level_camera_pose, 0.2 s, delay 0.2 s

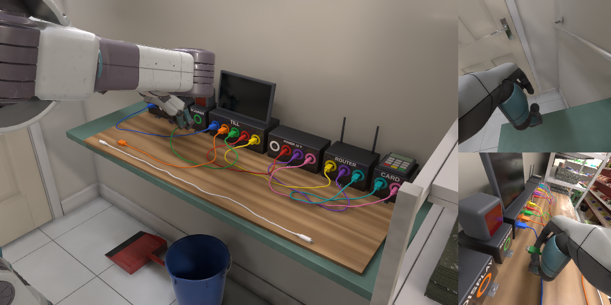R -167 671 1314, 23 94 24, 74 -1 -67, 4, tips 25 41 133, 27 74 135, 9 56 77. L -521 621 1525, 13 96 24, 84 2 -54, 15, tips 24 -33 133, 26 -84 135, 9 -54 93. Base. Camera 730, 0 51 86, 100 0 0
R458668579523594524574499433004t500500500i500500500m500500500 L370655631513596524584502446015t500500500i500500500m500500500 B500500500

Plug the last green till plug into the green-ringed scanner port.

R461669582521595523578497438000t501509495i501492496m501500501
